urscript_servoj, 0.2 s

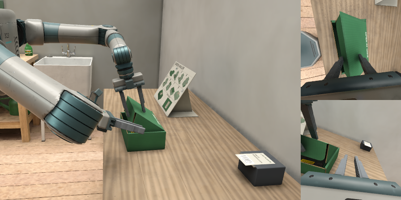R joints 69 41 -113 134 -16 -93 95, 597 -169 138, 94 3 -35, 9 -98 16, 28. L joints 90 17 -100 104 -108 81 2, 605 7 146, 25 1 -97, 97 4 26, 63. Torso joints 745. Base. Camera 440 -1060 542, 20 93 -30, 98 -20 5
servoj([1.2078, 0.7183, -1.9685, 2.3381, -0.2791, -1.6286, 1.6662]) # right
rq_move(199) # right
servoj([1.5673, 0.2985, -1.7367, 1.8235, -1.8808, 1.4178, 0.0412]) # left
rq_move(130) # left
set_torso([0.745])
set_base([0.000, 0.000, 0.0000])

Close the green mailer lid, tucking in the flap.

servoj([1.2912, 0.7362, -2.0380, 2.2665, -0.2783, -1.5450, 1.5276]) # right
servoj([1.5399, 0.2896, -1.8159, 1.9600, -2.1292, 1.4383, 0.2366]) # left
rq_move(132) # left
set_base([0.000, 0.000, 0.0001])
